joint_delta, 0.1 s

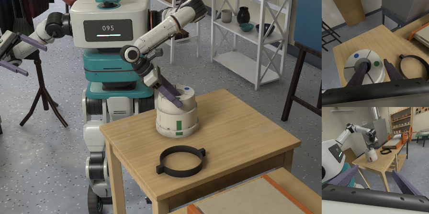R joints -20 52 57 123 -46 92 -18, 294 -285 259, 28 90 -34, 82 -41 -41, 128. L joints 120 24 -125 98 -80 104 156, 449 285 151, -5 65 -76, 100 8 0, 64. Torso joints 344. Base. Camera 1978 292 998, -87 -4 -50, -2 100 -4

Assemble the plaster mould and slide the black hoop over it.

L523498511488510524476500 B500500500
